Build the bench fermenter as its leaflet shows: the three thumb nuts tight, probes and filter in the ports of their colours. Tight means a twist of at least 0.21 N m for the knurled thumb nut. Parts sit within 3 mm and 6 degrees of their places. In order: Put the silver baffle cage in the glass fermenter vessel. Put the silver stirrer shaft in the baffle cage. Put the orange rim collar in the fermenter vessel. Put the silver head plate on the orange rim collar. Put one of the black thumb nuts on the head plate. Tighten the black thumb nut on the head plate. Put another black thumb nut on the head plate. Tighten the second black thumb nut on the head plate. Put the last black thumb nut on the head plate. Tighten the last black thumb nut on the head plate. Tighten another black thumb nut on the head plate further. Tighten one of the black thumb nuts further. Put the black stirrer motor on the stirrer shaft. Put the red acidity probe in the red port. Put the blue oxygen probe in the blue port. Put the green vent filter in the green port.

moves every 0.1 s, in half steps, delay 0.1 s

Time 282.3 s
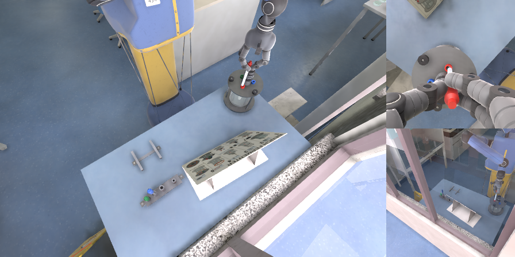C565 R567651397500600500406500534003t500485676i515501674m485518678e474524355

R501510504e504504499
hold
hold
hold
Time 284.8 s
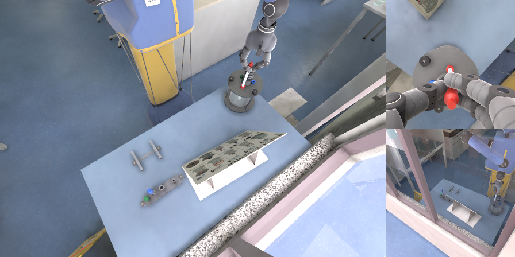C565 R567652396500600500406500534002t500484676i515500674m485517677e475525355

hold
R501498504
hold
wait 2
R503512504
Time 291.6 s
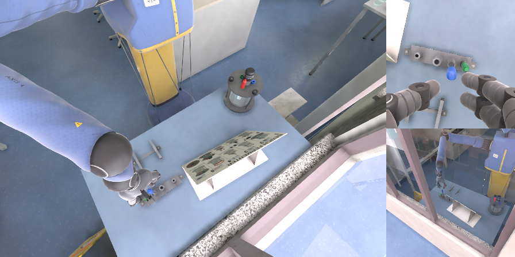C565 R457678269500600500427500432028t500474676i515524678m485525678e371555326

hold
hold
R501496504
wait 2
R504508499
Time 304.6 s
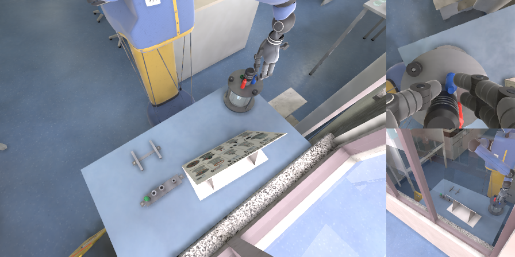C565 R585669405500600500519500402024t500475676i515516676m485526678e496538363

R483414484500508500500
R464426461500518500500i500503501
R445440444500526502500e430466468
R431456430500530502500
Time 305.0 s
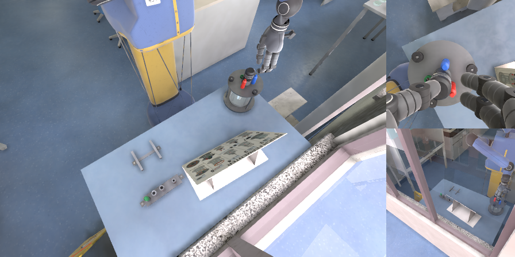C565 R579652399501600500510500400028t500474676i515524678m485525678e486527361

R428466424500532502500
R425478422500534502500
R426484424498536502500
R428490424498536502500
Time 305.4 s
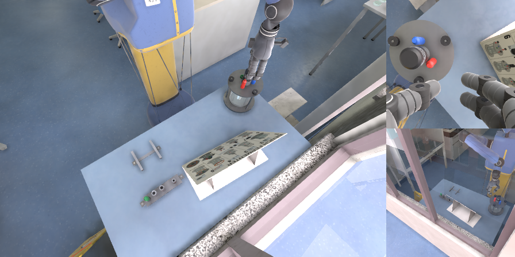C565 R563646382500600500485500401028t500474676i515524678m485525678e467524351

R428492424498536502500
R425496422500536500500e415508462
R425500422500534500500
R423502423498534502500
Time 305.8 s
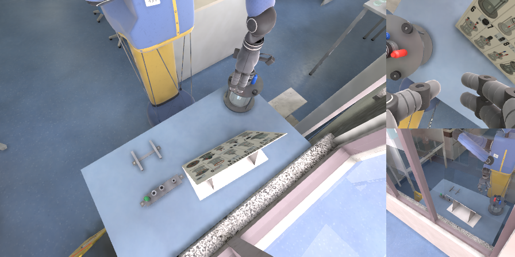C565 R545645363501600500456501410028t500474676i515524678m485525678e443525340

R426506424498534502500
R428508424498536502500
R428510424500536500500e419520474
R426510424498534500500
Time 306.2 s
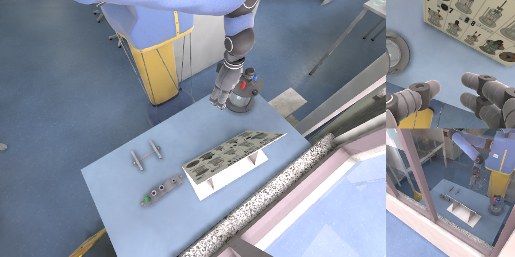C565 R530647348500600500437500423028t500474676i515524678m485525678e430528334

R425512422498534502500
R426514424498534502500
R428516424498534500500e425526485
R428518424498534500500e427526487
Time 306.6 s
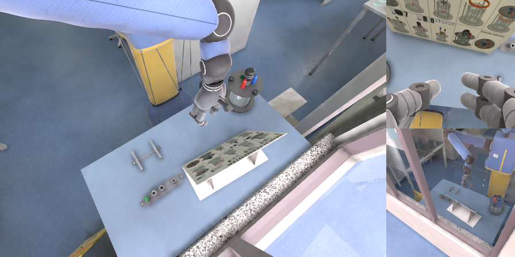C565 R514651331500600500419500441028t500474676i515524678m485525678e412533330

R428518424498534500500e431530488
R428520424498534500500e434532490
R426524426498534502500e438532491
R428524426498534502500e442536491
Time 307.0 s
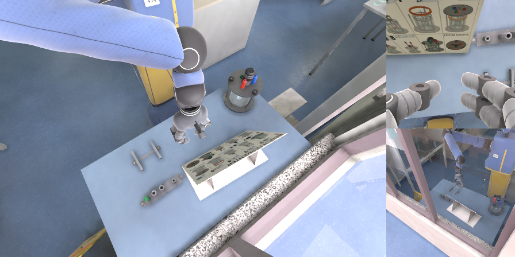C565 R496656311500600500406500467028t500474676i515524678m485525678e393540327

R430528426498534500500e444534492
R430530426498534500500e446534494
R428532428498534500500e451536495
R430536428498534500500e455540495
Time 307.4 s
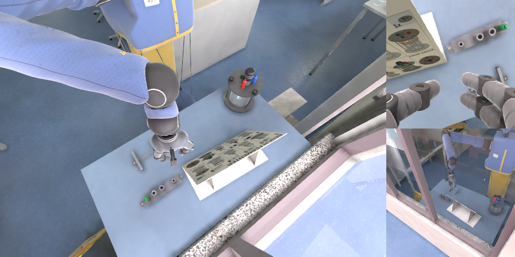C565 R482662297500600500401500489028t500474676i515524678m485525678e384545326

R430536428498532500500e459538496
R433540429498532500500e465538495
R433544431498532500500e471538494
R435550433498530500500
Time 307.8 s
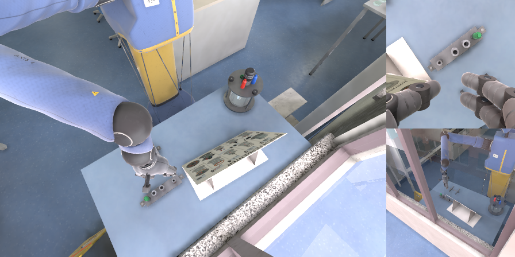C565 R467672281500600500401500513028t500474676i515524678m485525678e374553326

R438554437498528500500
R442564440498528500500
R449570447498526500500
R459570460498518500500
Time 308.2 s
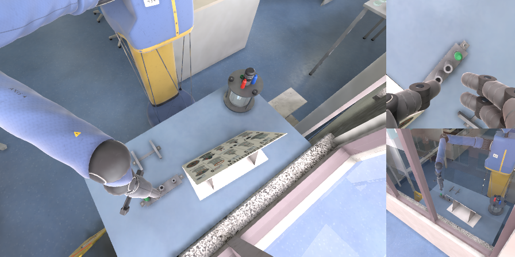C565 R453685266500600501406500534028t500474676i515524678m485525678e369562324

R472566474498512500500e492560489
R486552488498508500500e496558488
R496536499e503538491
R500516502e505516495
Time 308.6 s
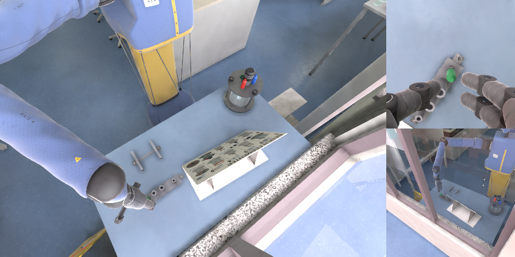C565 R448699261500600501409499542028t500474676i515524678m485525678e368573322

hold
hold
hold
R500508502498512500500
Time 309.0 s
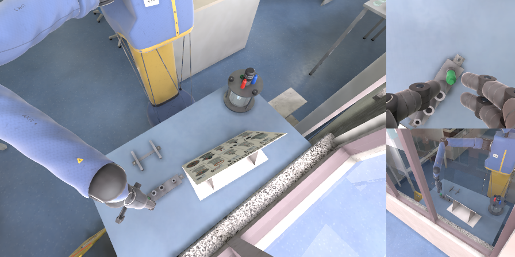C565 R448700261500600500409500542028t500474676i515524678m485525678e368574322

R498522502498524500500
R497536505500526498500
R497542505500524498500
R499542504500516500500
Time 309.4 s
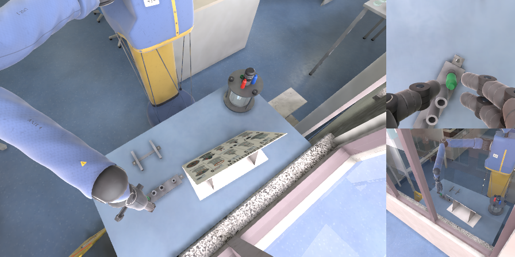C565 R447708261500600500418500557028t500474676i515524678m485525678e367579321

R501540504
R503534504
R501524504
R501510504
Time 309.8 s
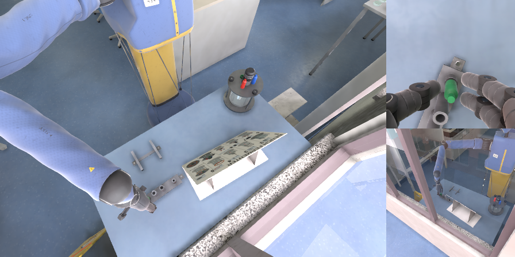C565 R447715261500600500420500559028t500474676i515524678m485525678e369583321

hold
hold
R500496502
Rt500503500i500496500m500496500
R500498502t500511500i500489500m500489500
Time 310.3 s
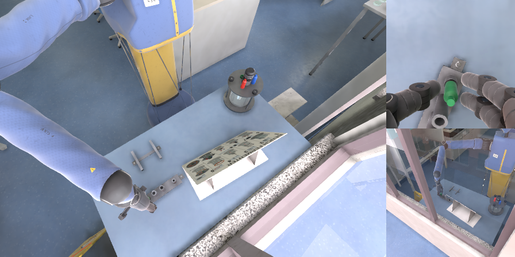C565 R447716261500600500420500559028t500474676i515524678m485525678e369583320

R500500502t500502499i500497499m500498499
Rt500501500i500497500m500497500
Rt500501500i500499500m500499500
R501496504t500505499i500496499m500495499
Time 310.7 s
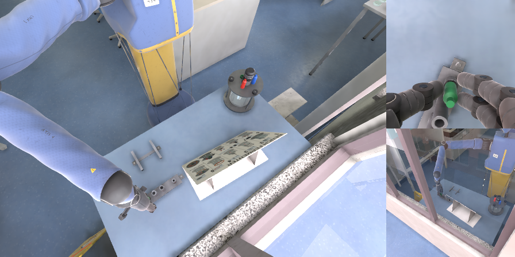C565 R447717261500600500420500559017t500479676i515518678m485519678e369584320

Rt500508498i500494498m500494498
Rt500499500i500499500m500499500
Rt500501500i500499500m500497499
Rt500504499i500498500m500495499
